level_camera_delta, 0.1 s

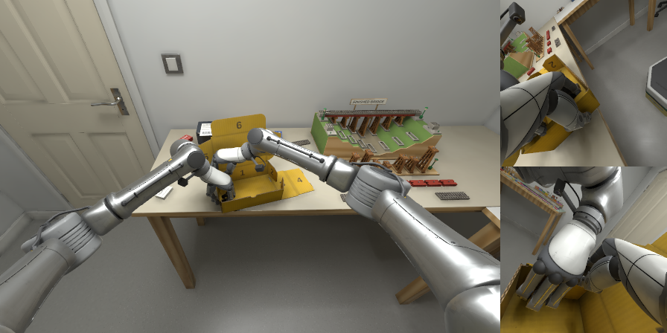R -121 546 562, -38 92 -1, -92 -38 8, 0, tips 17 44 134, 25 53 135, 6 49 133, -11 51 131. L -109 603 490, -9 100 -4, -99 -9 -4, 10, tips 17 -40 132, 25 -68 134, 7 -65 134, -12 -61 130. Base. Camera 1480, 0 66 75, 100 0 0

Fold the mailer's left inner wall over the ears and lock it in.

R500513500500500499500t501506498i499495498m500501501r500500500 L501499501501500496506t499503500i500497500m500496500r500496500 B500500500
